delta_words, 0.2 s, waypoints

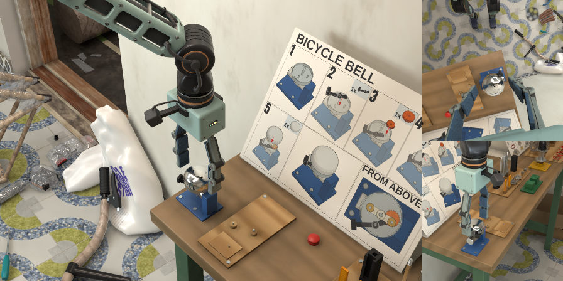R -33 930 922, 0 100 0, -64 1 76, 84. Base. Camera 1026, -1 68 73, 100 1 0

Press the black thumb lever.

R up 1 B500500500
